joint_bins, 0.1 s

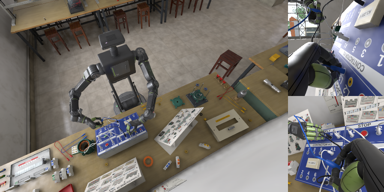R joints -10 53 22 104 109 -62 12, 415 -324 974, 0 86 -50, 100 2 4, 0, tips 18 36 106, 19 56 107, 6 45 63, -10 43 56, -22 42 51. L joints 65 0 -55 47 104 -57 -121, 602 -151 943, 53 -56 -64, 63 76 -15, 0, tips 11 -45 121, 21 -62 128, 4 -54 125, -13 -49 121, -28 -51 109. Torso joints 413. Base. Camera 929 -146 2018, -47 20 -86, 45 89 -4

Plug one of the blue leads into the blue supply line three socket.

128 128 128 128 128 128 128 0 128 128 128 128 128 128 128 128 128 128 128 128 128 128 128 128 129 128 131 127 128 131 1 128 128 128 128 128 128 128 128 128 128 128 128 128 128 128 128 128 128 128
